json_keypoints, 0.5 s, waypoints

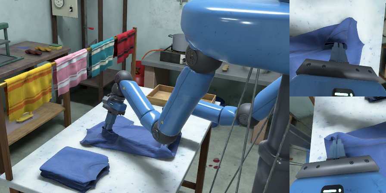R 322 240 36, -66 42 -63, 55 83 -2, 3. L 467 460 72, -11 30 -95, 81 58 9, 3. Base. Camera -790 598 759, 90 -21 -39, -21 -98 5
{"right": {"points": [400.7, 190.0, 111.1, 315.5, 230.2, 35.8, 328.3, 249.6, 35.3]}, "left": {"points": [480.8, 423.5, 185.1, 476.5, 466.5, 72.5, 457.9, 453.1, 70.5]}, "base": [0.0, 0.0, 0.000]}

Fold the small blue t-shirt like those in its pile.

{"right": {"points": [401.8, 195.7, 117.8, 315.9, 237.7, 44.6, 327.1, 254.7, 44.0]}, "left": {"points": [408.8, 437.4, 216.7, 428.9, 481.4, 106.4, 414.7, 468.1, 100.4]}}
